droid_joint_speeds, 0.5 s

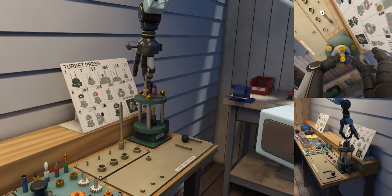R joints -18 53 -29 69 25 60 -1, 916 44 302, 8 -1 -100, 98 -18 8, 9, tips 0 -18 175, 30 94 176, 0 14 177, -30 101 174. Torso joints 702. Camera -99 604 488, 85 -47 -24, -48 -88 2

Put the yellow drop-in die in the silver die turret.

[0.01, 0.04, 0.02, 0.01, 0.01, -0.05, -0.01, 1.00, 0.000, 0.000, 0.000, 0.000, 0.000, 0.000, 0.000, 0.000, 0.000, 0.000, 0.000, 0.000, 0.000]
